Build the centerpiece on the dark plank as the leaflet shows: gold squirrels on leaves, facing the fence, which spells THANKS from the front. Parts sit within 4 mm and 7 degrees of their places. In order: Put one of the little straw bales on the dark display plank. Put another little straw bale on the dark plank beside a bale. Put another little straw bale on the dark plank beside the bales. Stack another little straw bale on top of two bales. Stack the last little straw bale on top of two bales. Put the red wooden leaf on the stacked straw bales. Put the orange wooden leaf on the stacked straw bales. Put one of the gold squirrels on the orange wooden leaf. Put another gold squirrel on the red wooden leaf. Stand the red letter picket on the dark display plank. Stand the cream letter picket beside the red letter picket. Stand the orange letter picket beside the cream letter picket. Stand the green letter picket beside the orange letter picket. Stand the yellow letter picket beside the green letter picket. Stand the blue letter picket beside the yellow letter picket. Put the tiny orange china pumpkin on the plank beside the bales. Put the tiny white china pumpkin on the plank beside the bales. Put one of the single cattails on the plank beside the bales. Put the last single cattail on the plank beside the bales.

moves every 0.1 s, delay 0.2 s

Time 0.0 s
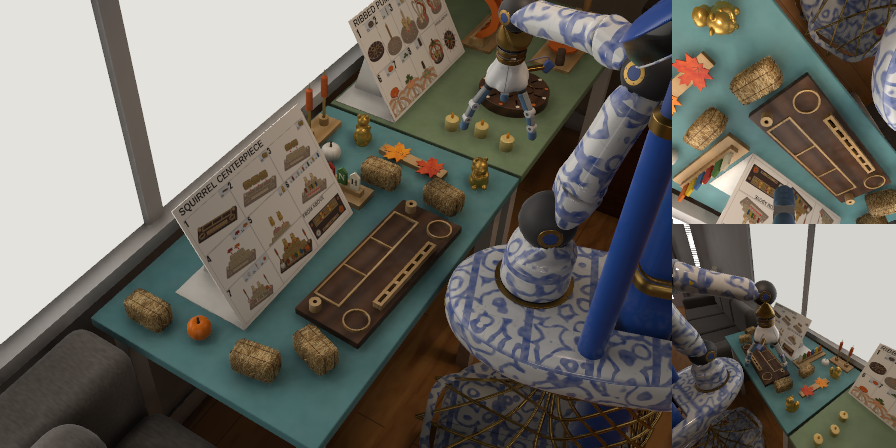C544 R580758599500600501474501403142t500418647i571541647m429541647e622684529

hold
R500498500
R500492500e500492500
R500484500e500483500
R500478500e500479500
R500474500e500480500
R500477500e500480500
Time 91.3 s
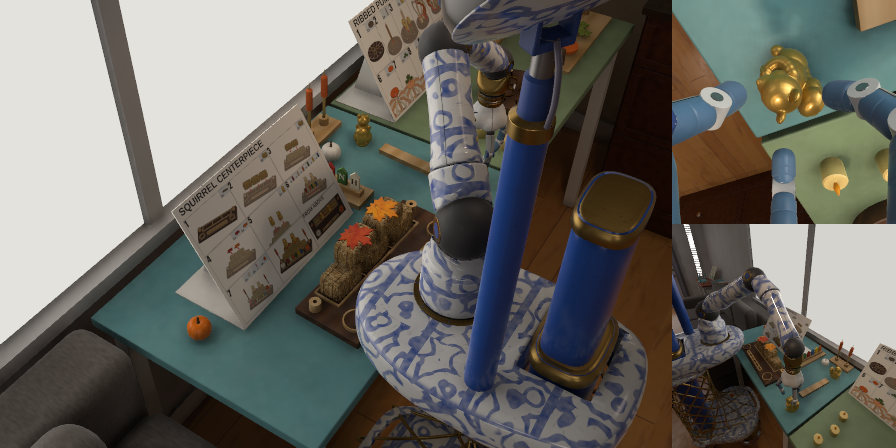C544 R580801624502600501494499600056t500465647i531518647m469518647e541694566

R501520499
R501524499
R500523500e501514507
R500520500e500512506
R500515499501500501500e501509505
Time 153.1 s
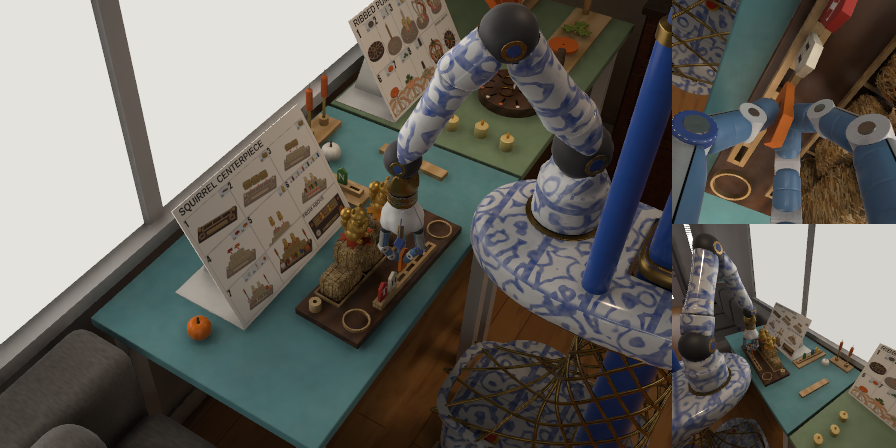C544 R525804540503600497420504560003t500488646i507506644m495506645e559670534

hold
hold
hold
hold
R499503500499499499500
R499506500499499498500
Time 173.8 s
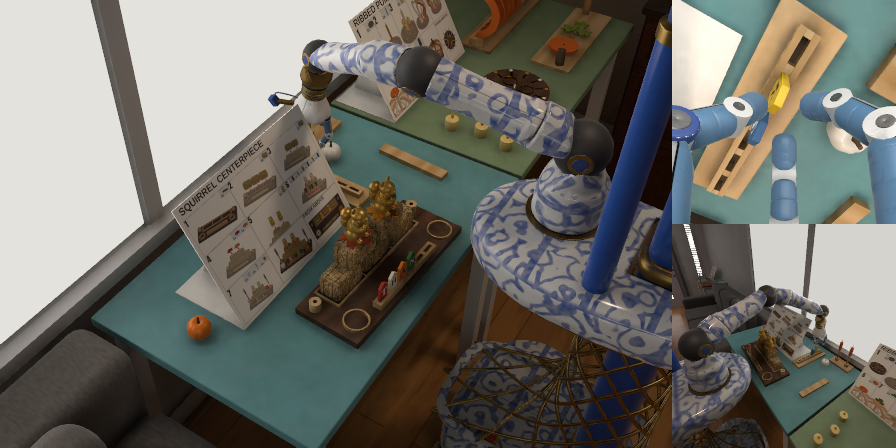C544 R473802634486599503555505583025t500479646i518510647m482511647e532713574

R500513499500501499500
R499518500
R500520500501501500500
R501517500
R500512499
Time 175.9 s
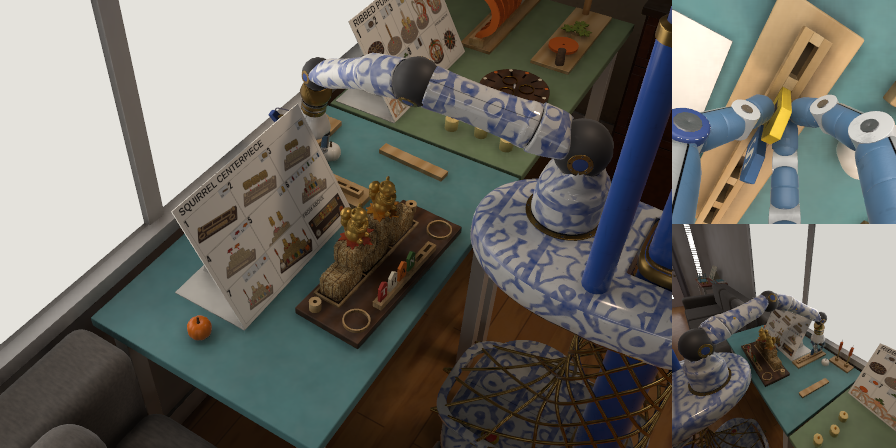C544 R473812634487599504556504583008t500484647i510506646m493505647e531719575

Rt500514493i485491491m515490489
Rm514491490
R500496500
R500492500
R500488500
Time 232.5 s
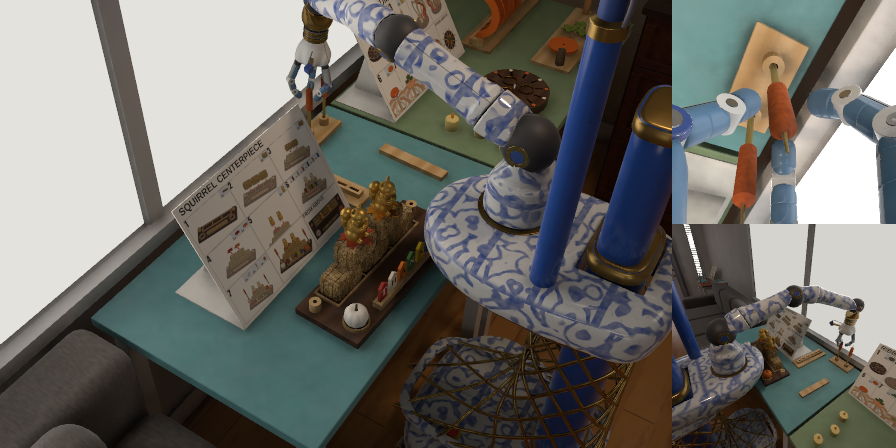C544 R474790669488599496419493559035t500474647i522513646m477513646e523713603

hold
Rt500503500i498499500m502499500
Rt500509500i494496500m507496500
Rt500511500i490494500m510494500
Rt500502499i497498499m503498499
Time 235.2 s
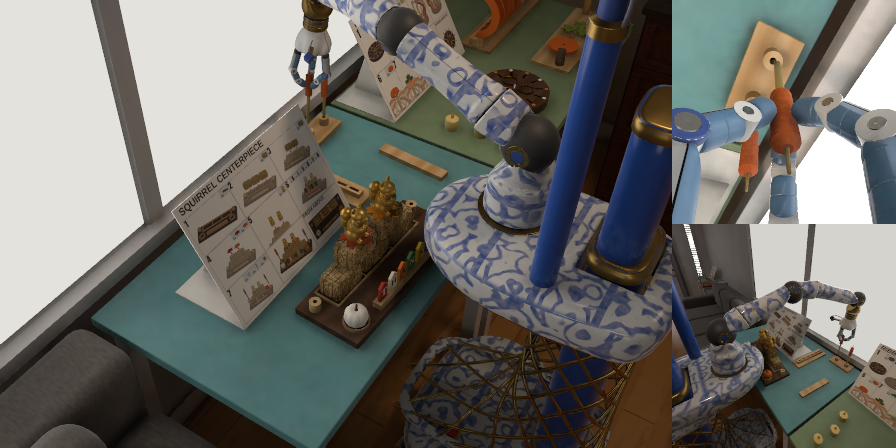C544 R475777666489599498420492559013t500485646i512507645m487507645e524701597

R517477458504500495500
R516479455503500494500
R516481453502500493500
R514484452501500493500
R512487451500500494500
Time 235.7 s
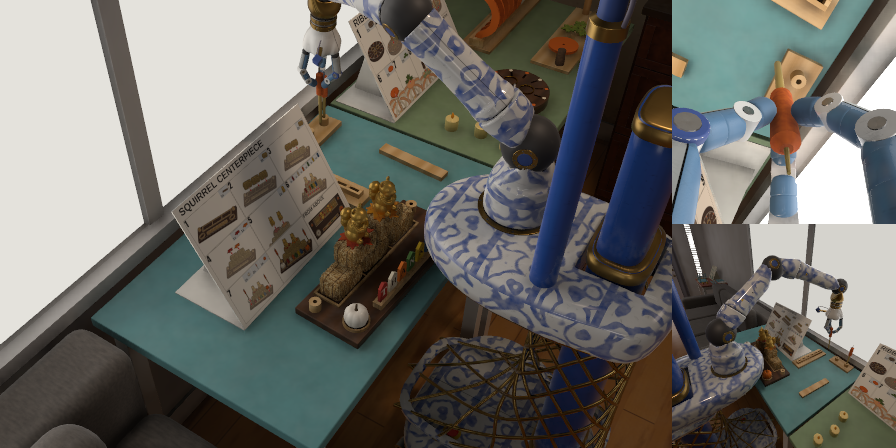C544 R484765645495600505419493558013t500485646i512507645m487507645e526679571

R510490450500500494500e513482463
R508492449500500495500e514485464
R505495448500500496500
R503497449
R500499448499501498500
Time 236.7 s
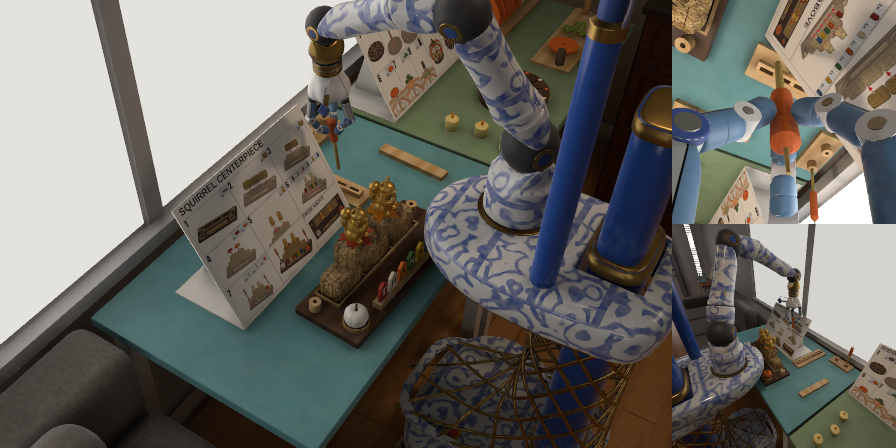C544 R489759588503600506419499559013t500485646i512507645m487507645e547662539

R493507450499500504500
R492509450499500504500
R492510450498500504500
R492510451498500504500
R492511451498500503500
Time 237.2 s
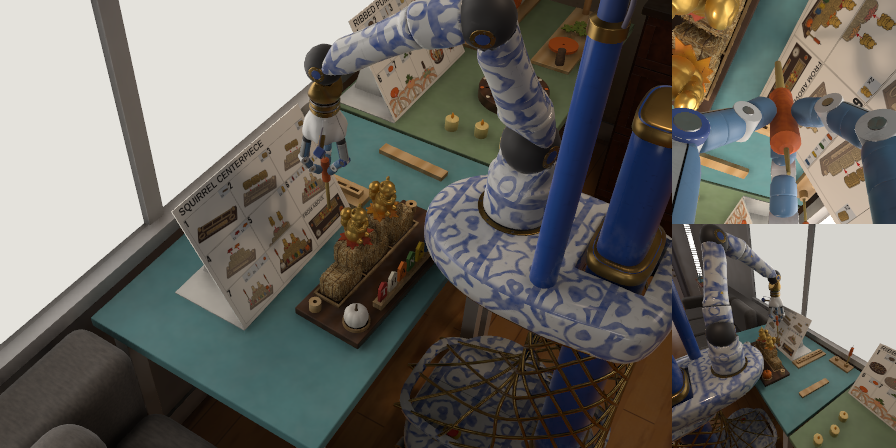C544 R485764560497600505419494559013t500486645i512507645m487507645e553661531

R493513451497500502500e499506481
R493515453497500502500
R494518454497500501500
R495523461497500501500
R496526470497500500500
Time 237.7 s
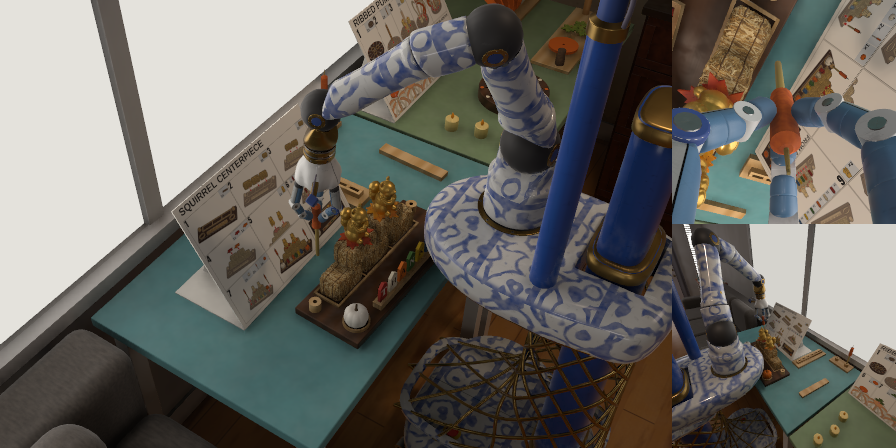C544 R481771533492600501420493559013t500486645i512507645m487507645e552665521

R498523483
R499518494
R500510499499500501500
hold
hold
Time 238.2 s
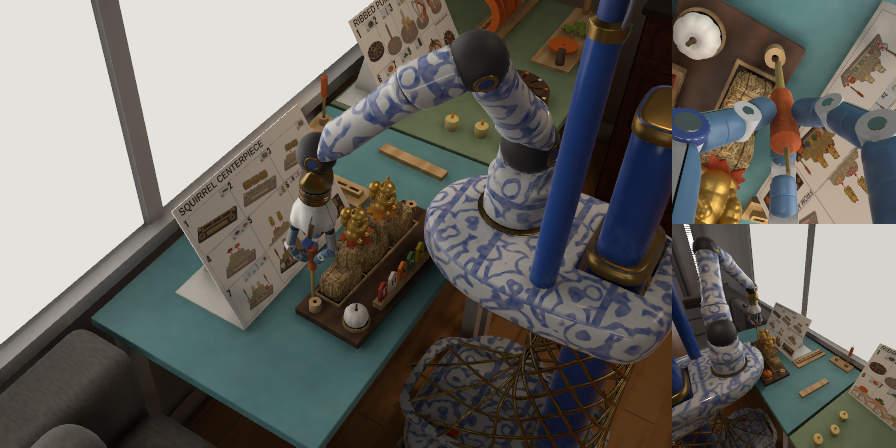C544 R479783521493600499420495559013t500486645i512507645m487507645e547670516

R501501500
R502502500499500499500
R502502500
R500502501
R500503500
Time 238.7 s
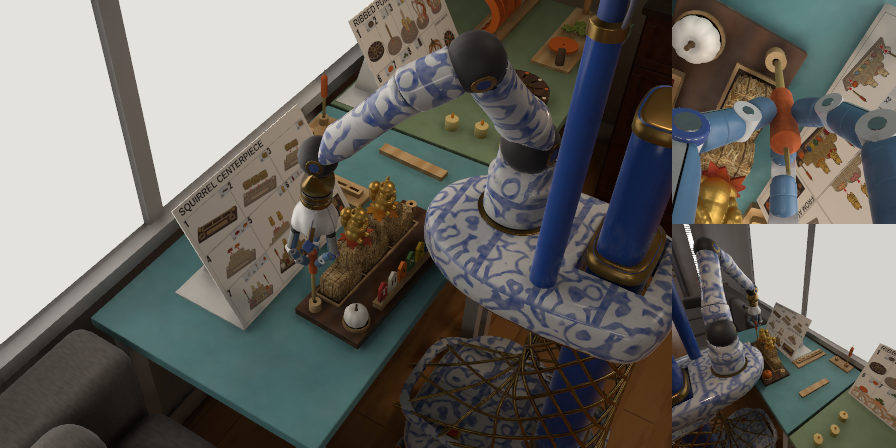C544 R480784521493600497420496560013t500486645i512507645m487507645e546670516

R500505500
R500509499
R499512498
R498512499
R499509500
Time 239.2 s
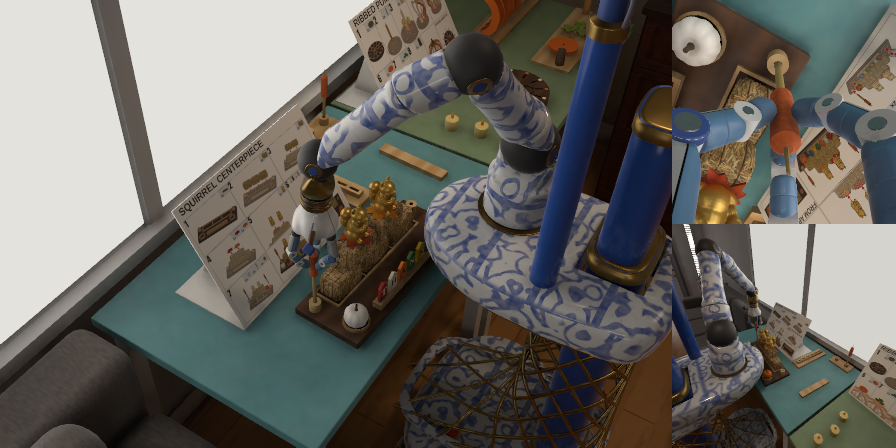C544 R480788521493600497420496559013t500485646i512507645m487507645e544672515

R500504500
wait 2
Rt500507496i492496496m509495495
Rt500503499i497499499m503498499
Rt500499500i501500500m499500500
Rt500499500i501501500m499501500
R500501500t500498500i501501500m499501500
Rt500498500i502501500m498501500
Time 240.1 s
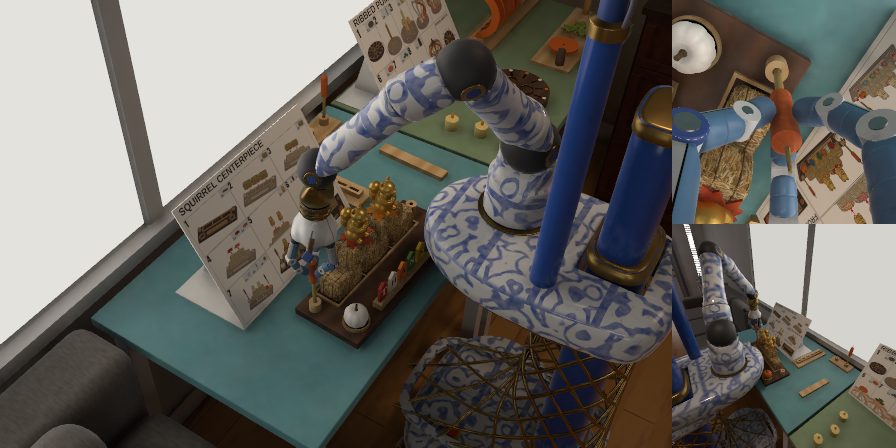C544 R479791521493600497420496559016t500484646i514508645m486508645e543673515

Rt500493500i505503500m495503500
Rt500490501i509505501m492505501
Rm492505501
Ri506503501
Rt500498500
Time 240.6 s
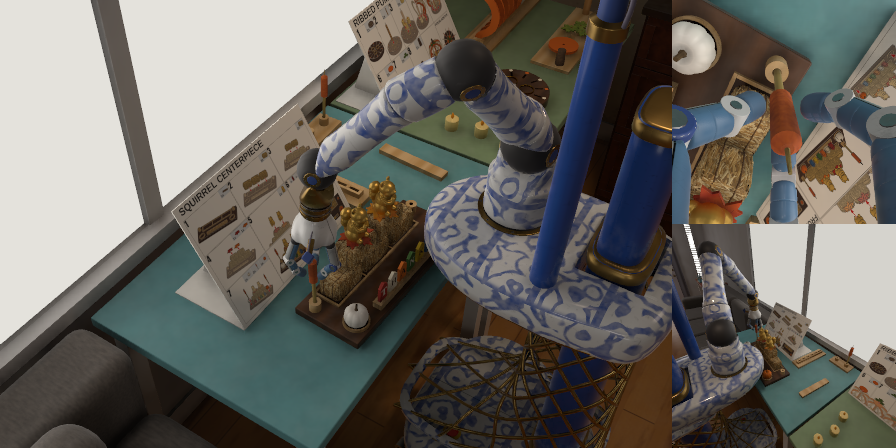C544 R479791521493600497420496559033t500475646i521512646m479512646e542673515

hold
Rt500499500
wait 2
R500493500
R500486500
R501482500e510494499
R500480500t500502500i499499500m501499500
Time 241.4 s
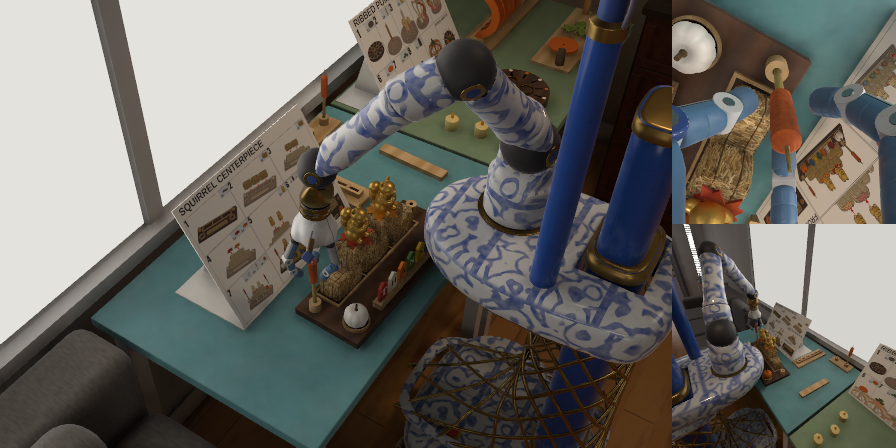C544 R479788520493600497420496559039t500472647i524514646m476514646e544671516

R500479500501500500500t500504499i496498499m504498499
R500477502t500501500i499499500m501499500
R502470507t500504499i496498499m505498499
R504465516500502499500t500499501i501501501m499501501
R508469529500504499500
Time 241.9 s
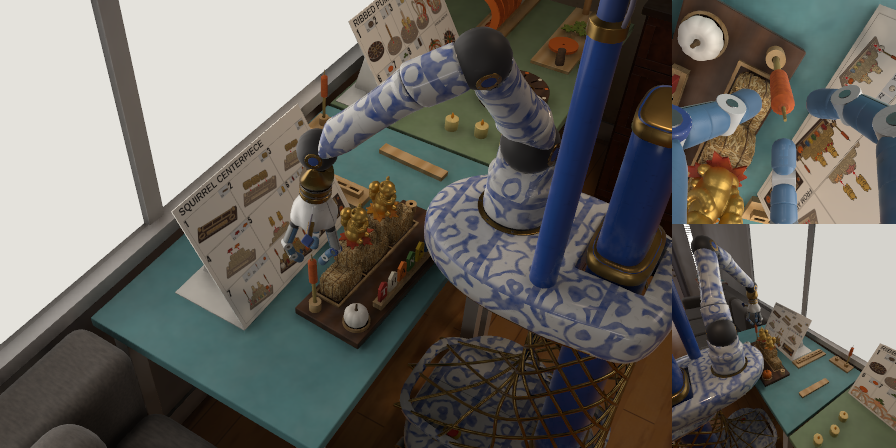C544 R479777521492600498420495559034t500475646i522512646m478512646e551666518

R510476541501506500500i502501501m498501501
R512485548501507500500t500499500
R513494551501508499500e505493516
R512498552502509499500e501496512
R511500552502509499500e499498513
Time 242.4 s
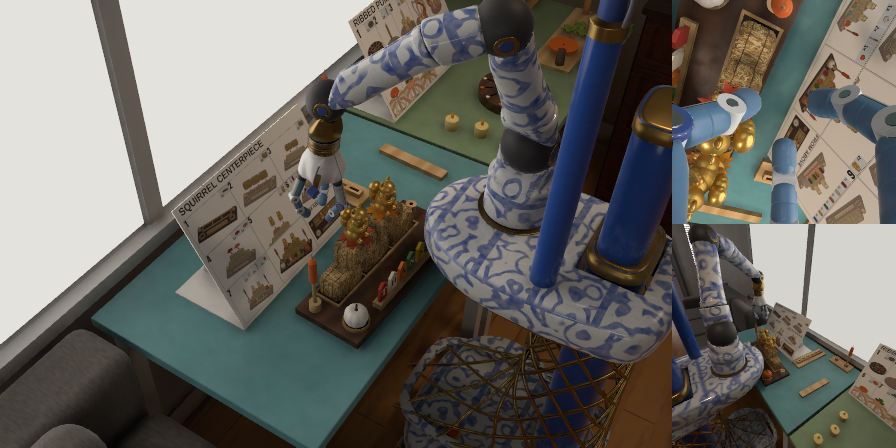C544 R485763544492600499427495568036t500474647i522513647m478513647e558659530

R511500553502510500500e496499512
R510500554502511500500e494500511
R509499553502511500500e489502510
R507500553502511500500e486504509
R506500553502511500500e482506509
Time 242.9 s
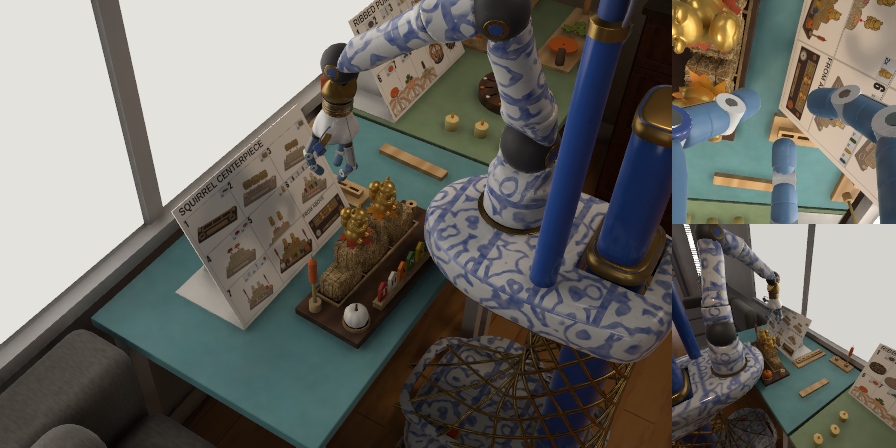C544 R491763571493600502440494580036t500474647i522513647m478513647e556659537

R505500553502511500500
R503499553502512500500
R502499553502512500500
R501500553502512501500
R499500554502512501500
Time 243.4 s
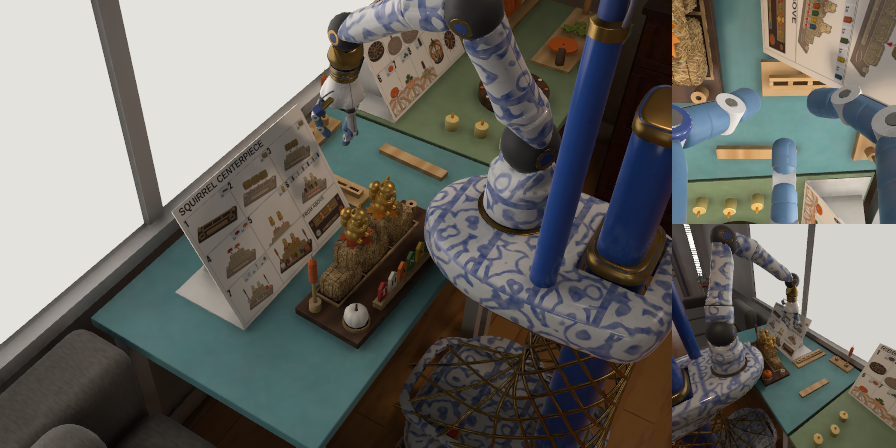C544 R494763601494600506459492591036t500474647i522513647m478513647e544663544

R497499553502511501500
R496499553502511501500
R495500553502511502500e476522528
R494500553502511502500
R493500553502510501500
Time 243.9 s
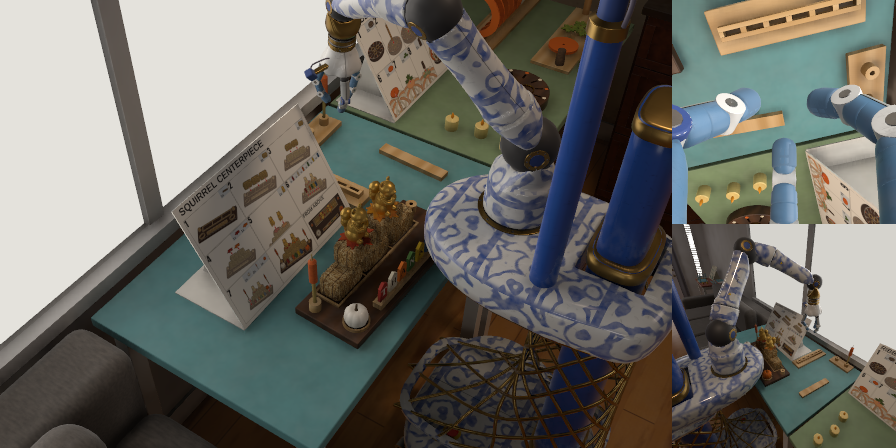C544 R493762630495599509480490598036t500474647i522513647m478513647e529673559

R492499552502510502500
R490499552502509502500
R489500552502509502500
R488503553502508502500
R489506551502507502500
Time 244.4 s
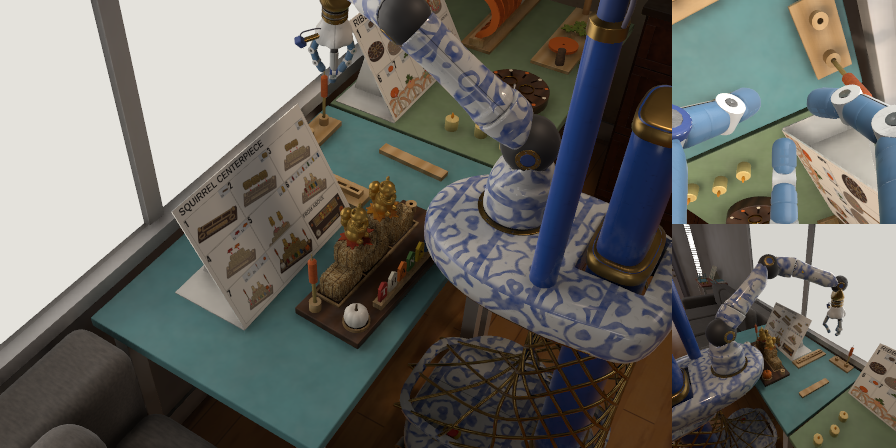C544 R488762663496599513501487599036t500474647i522513647m478513647e522689581

R491516542501506502500
R492526531501504502500
R494525518
R497519507
R498510501
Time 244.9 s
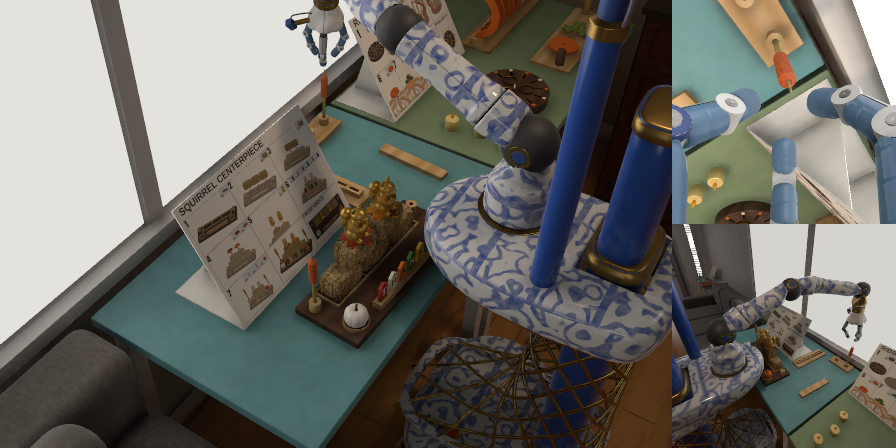C544 R484771682496599514511487599036t500474647i522513647m478513647e524709602

hold
hold
R500499500
R500500500
R501506501
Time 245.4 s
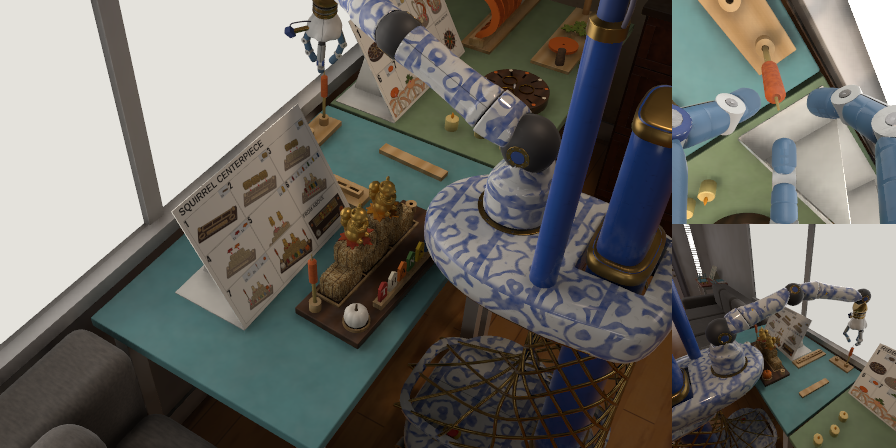C544 R483775683495599515510486598036t500474647i522513647m478513647e524710602

R501513501500501500500
R502520500
R502525500
R502524500e494510498
R501520500
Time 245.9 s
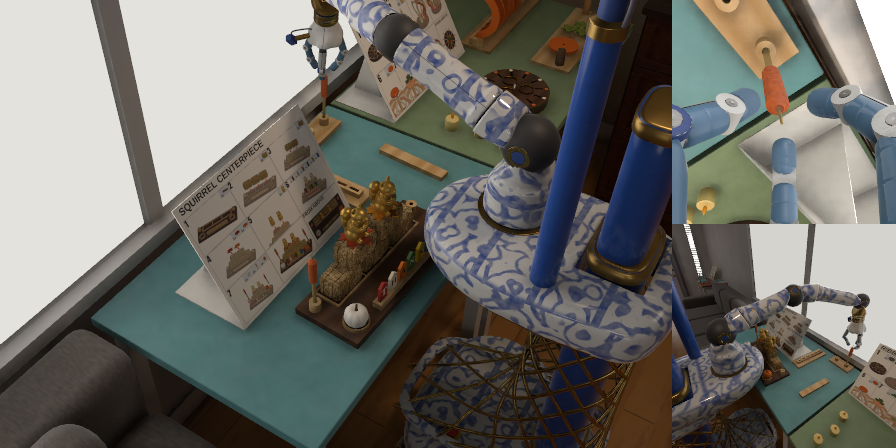C544 R484783684495599515511486598036t500474647i522513647m478513647e523712602

R500516499
R500512500
R500507500
hold
hold
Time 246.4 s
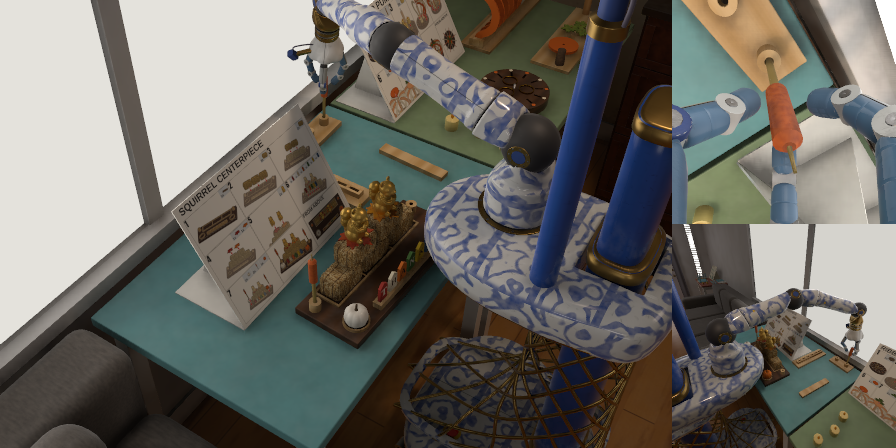C544 R484791684495599515511486598036t500474647i522513647m478513647e521716602

Rt500503500i498499500m503498500
Rt500509500i493496500m508495500
Rt500505500i496498500m504498500
Rt500505498i493496497m506496497
Rt500502500i498499500m502499500
Rt500505500i496498500m504498500
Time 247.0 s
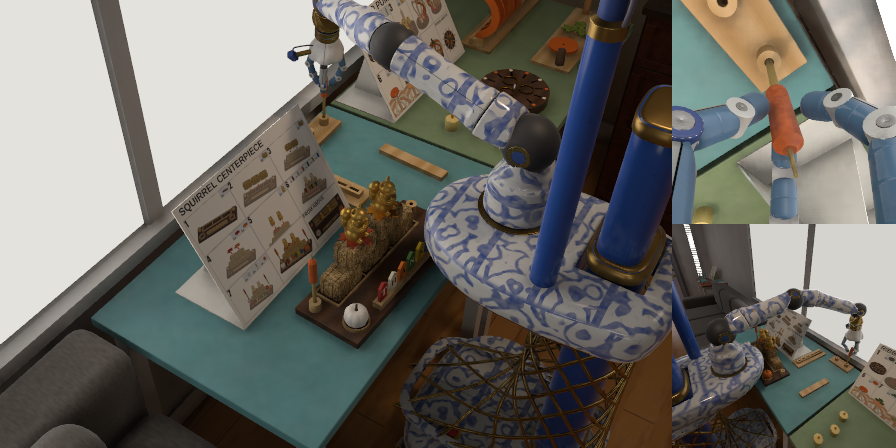C544 R484791684495599515511486598023t500481646i517510646m483510646e521716602

Rt500503501i498499501m502499501
Rt500504500i497498500m503498500
Rt500503498i496498498m504497498
Rt500507496i491495495m510494495
Rt500511494i486492491m515492491
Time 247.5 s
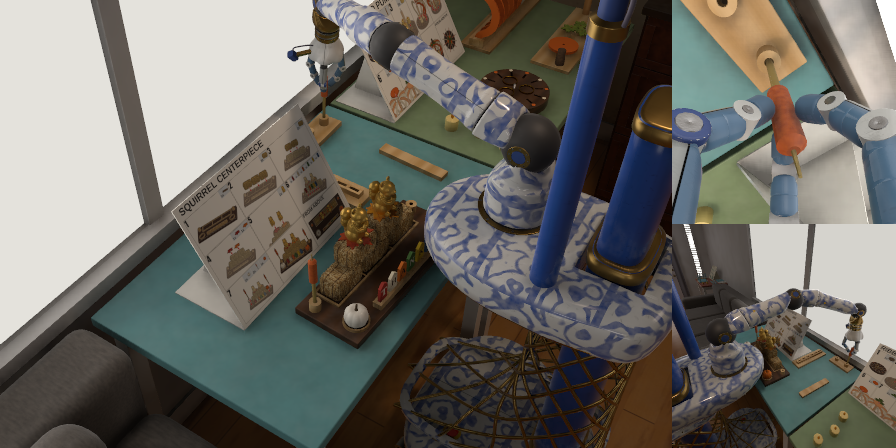C544 R484791684495599515511486598016t500485647i514508646m486508647e521716602

Ri487492493m514492492
R500499500
R500495500
R500490500i487493493
R500486500
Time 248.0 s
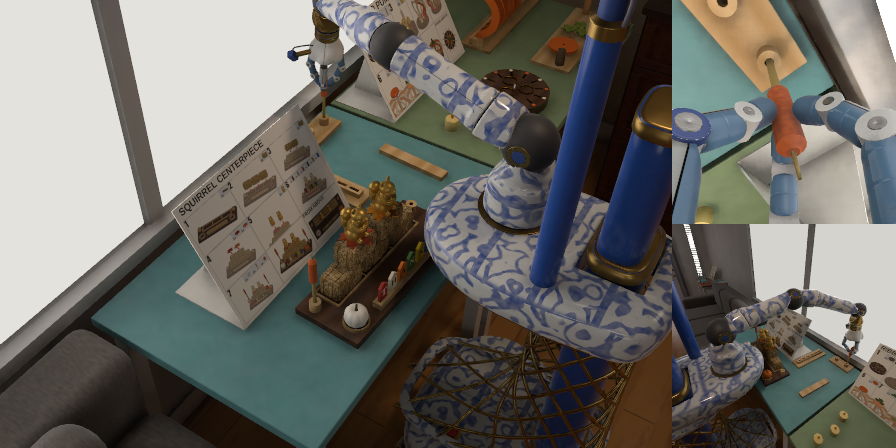C544 R484790684495599515511486598013t500486645i513507646m488507646e521715602

R500484500
R500484500
R500487500
R501493500
hold
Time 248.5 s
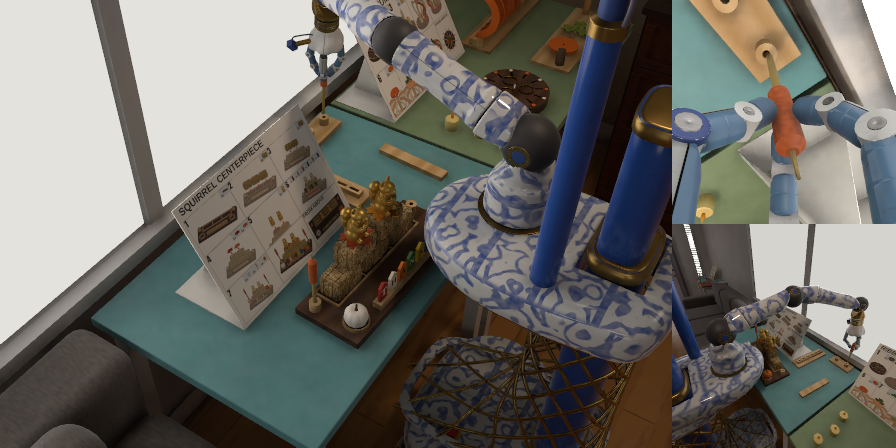C544 R484783684495599515511486598013t500486645i513507645m488507646e522712602

hold
hold
R502493495500502500500
R505487489500504500500
R512489478499508500500
R519495467498513500500
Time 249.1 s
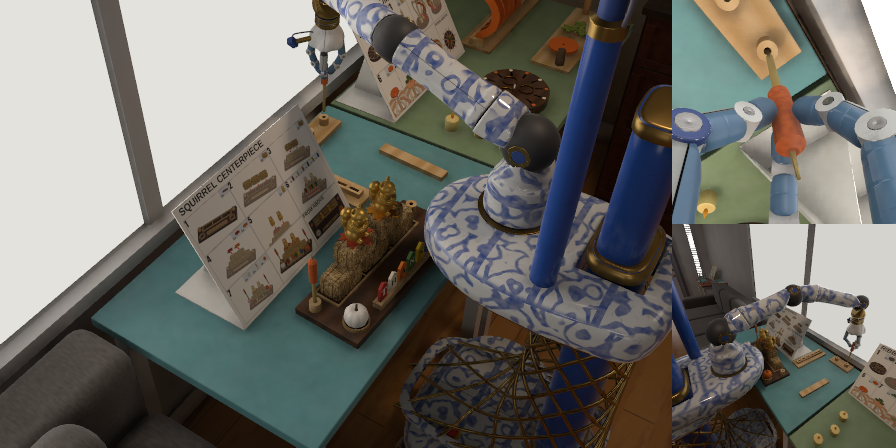C544 R485780682495599515513486598013t500486645i513507645m488507646e521708599

R523497460498517499500e491471459
R525498456498520499500e493474458
R525500456498523499500e496478460
R525500456497525498500e497482462
R525500456497526498500e498484463
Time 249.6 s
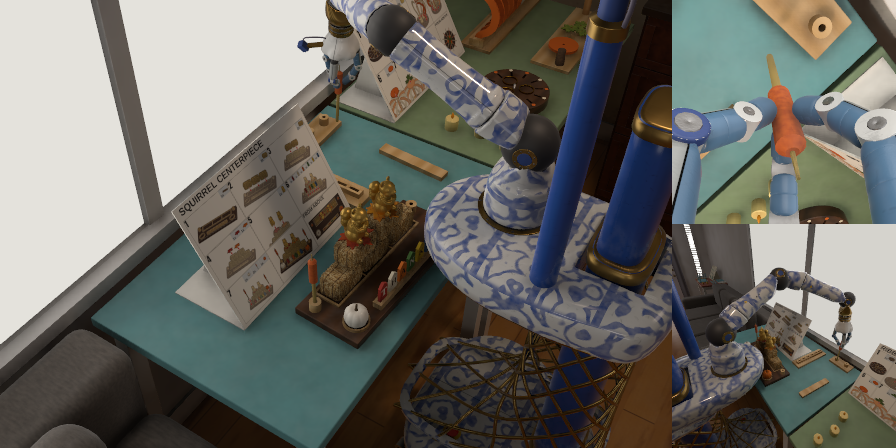C544 R496778662498599514542489590013t500486645i513507645m488507646e518692577

R525500456498526498500e500486463
R526500456498527498500e501489462
R526500456499528498500e501492462
R525500456499527497500
R524499456499527497500
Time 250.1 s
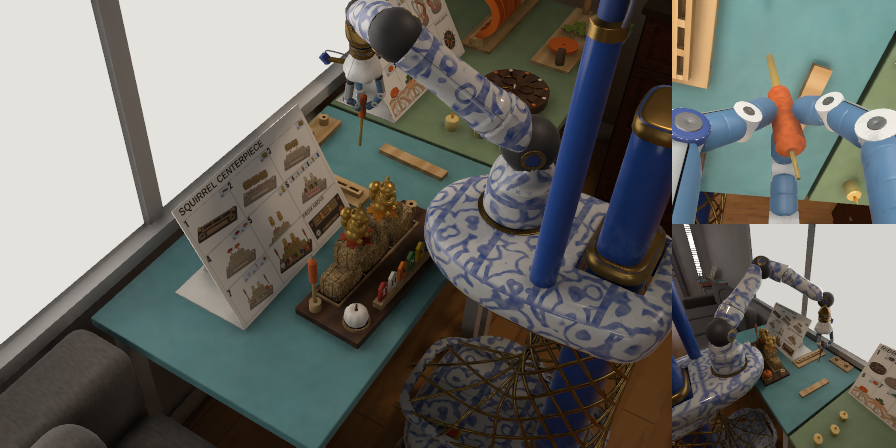C544 R511778638504599510580491559013t500486645i513507645m488507646e519684556

R525499456499526497500
R525500456500525497500e505500461
R525500456500523497500e506502459
R524500457500521497500e508503460
R523503461500518497500e508504464
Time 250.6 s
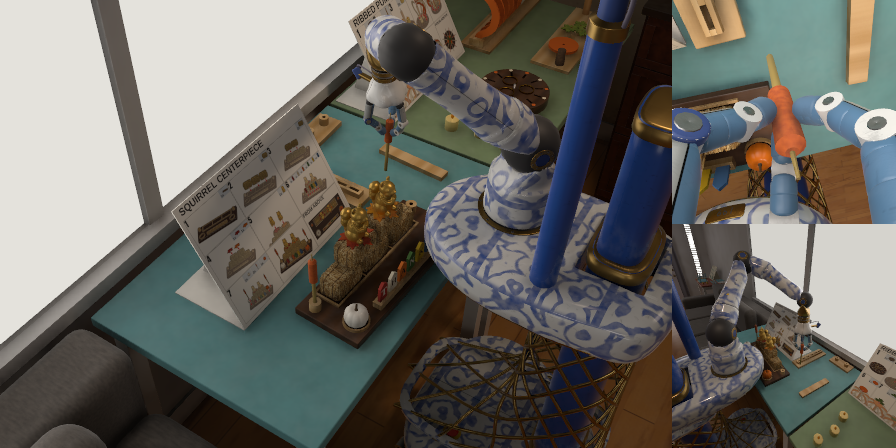C544 R525779613510599507598489515013t500486645i513507645m488507646e523681534

R520506466500514498500e507505470
R512510479500508498500e502505483
R505513491500503498500e497505496
R501509498e496503501
R501502500500501500500e498501501
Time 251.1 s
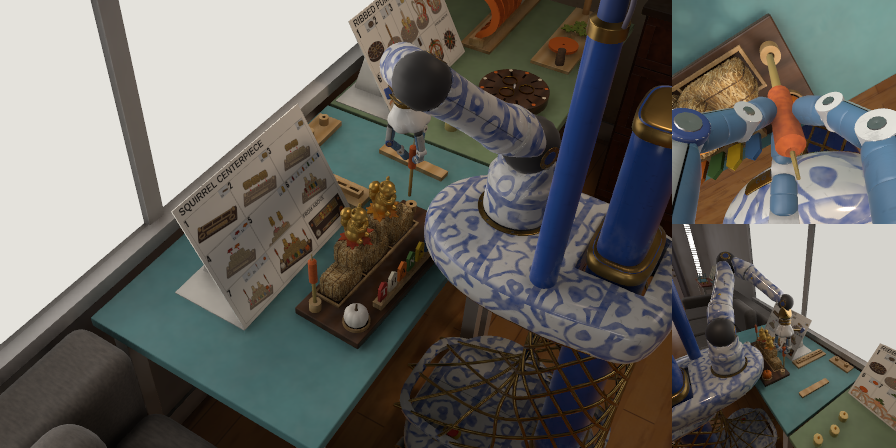C544 R535782596514599504599486490013t500486645i513507645m488507646e526683522

hold
R500500500
hold
R500502500500499500500
R501504499
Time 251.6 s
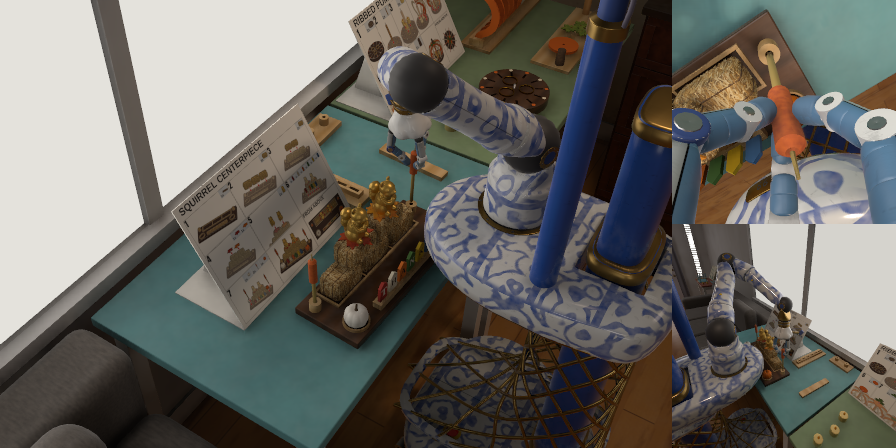C544 R535784596515599504598486489013t500486645i513507645m488507646e526683522

R501505499
R500506500500500501500
R500509502
R501511502
R502511501
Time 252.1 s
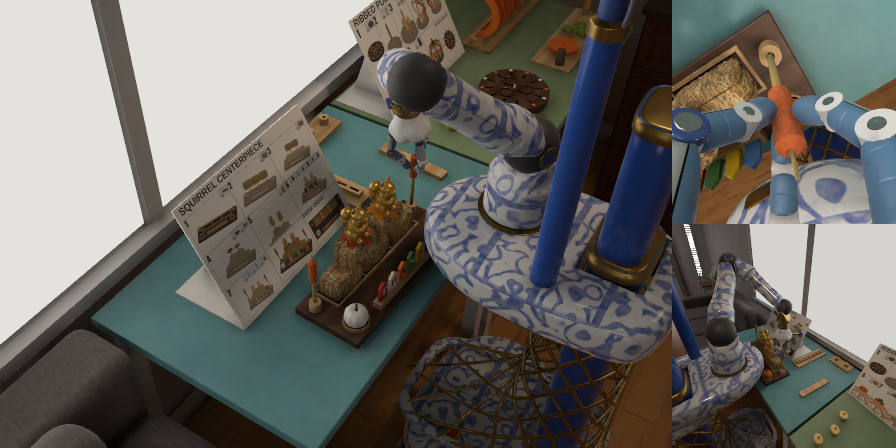C544 R535787596514599504599487490013t500486645i513507645m488507646e524684524

R501509501
hold
R500501500
hold
hold
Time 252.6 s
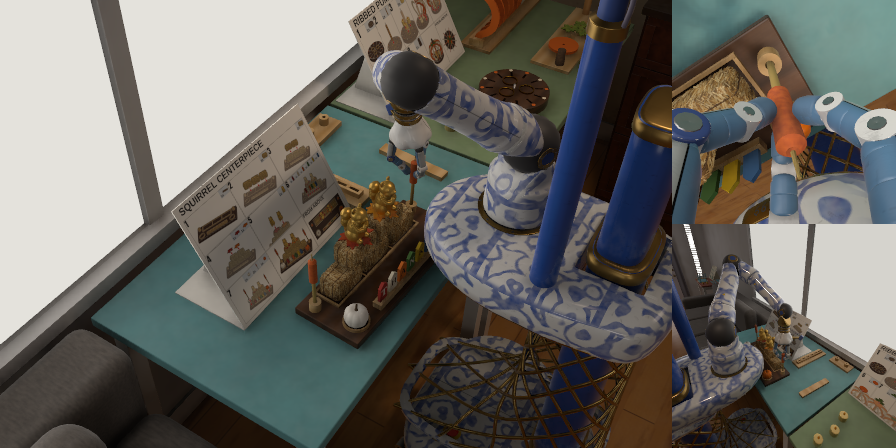C544 R536791596514599504599487490013t500486645i513507645m488507646e522685526

Rt500507497i490494495m510494495
Rt500502499i496498498m503498498
Rt500499500i501500500m499500500
Rt500499500i501501500m499501500
Rt500498500i502501500m499501500
Rt500498500i502501500m498501500
Rt500494500i505503500m494503500
Rt500490500i508505500m491505500
Rt500491501i507504501m492505501
Rt500494501i505503501m494504501
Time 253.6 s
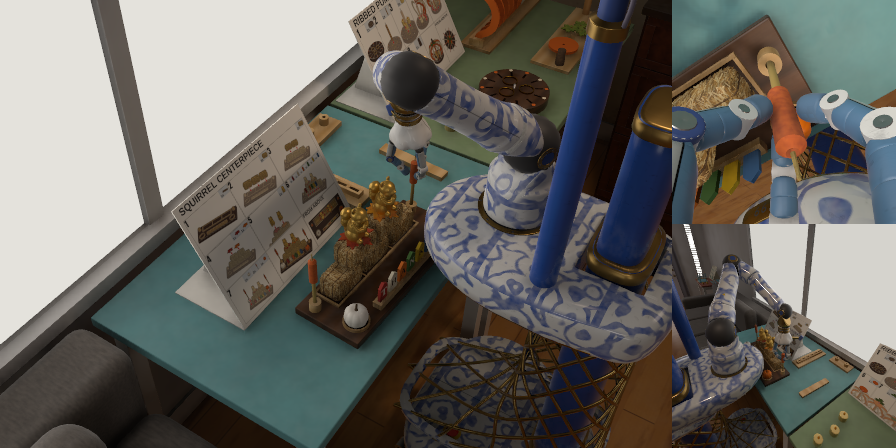C544 R536791596514599504599487489023t500480646i518510646m483509646e522685526

hold
hold
Rt500499500
hold
hold
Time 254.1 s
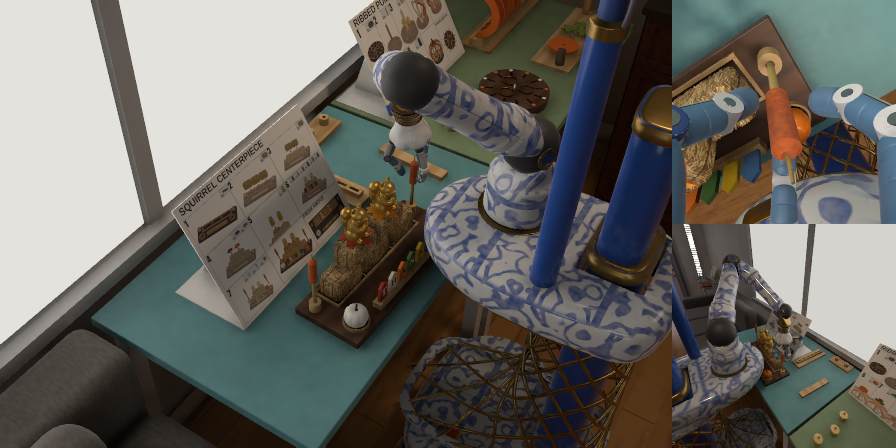C544 R536791596514599504599487490039t500473647i524513647m476514647e522685526

hold
hold
hold
R500499500
R500494500
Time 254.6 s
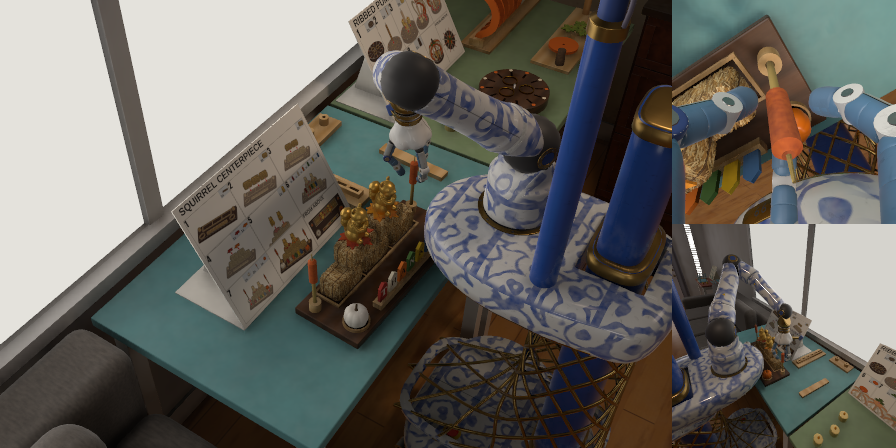C544 R536791596514599504599487490039t500472647i524513647m476514647e522685526

R500489500
R500486500
R500484501
R500483500
R500482500t500498500i503502500m498501500
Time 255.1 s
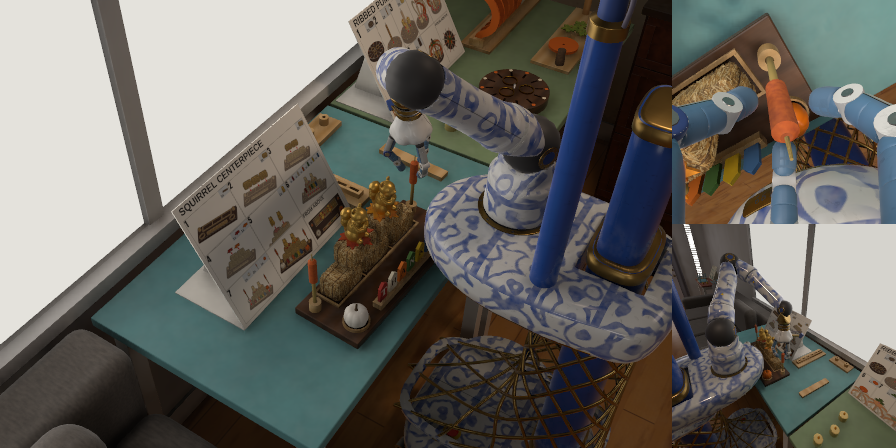C544 R536786596514599504599487489039t500472647i524513647m476514647e526683523

R500482500t500492500i507504500m493504500
R500482501t500487500i512507500m488507500
R501481503t500488500
R504480507
R508478517499500502500
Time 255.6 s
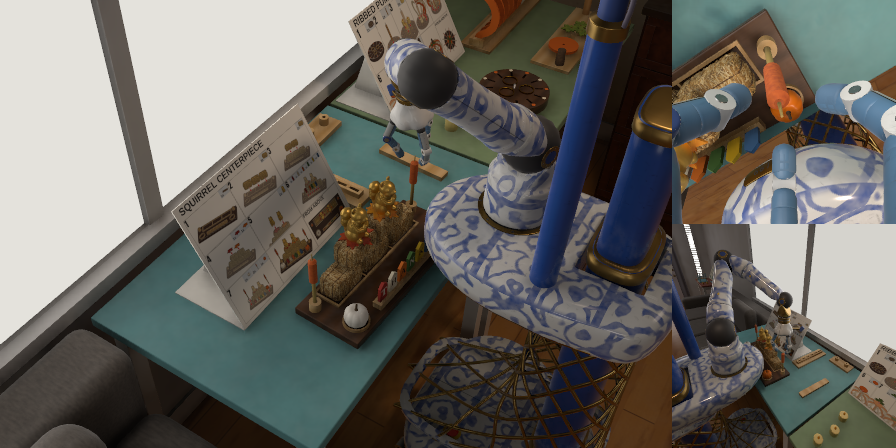C544 R536776597513599504599487489057t500463647i532518647m468518647e530680520

R512476527499500504500
R516475535499500505500
R517476537499500506500
R516478535499500505500
R515481530499500504500
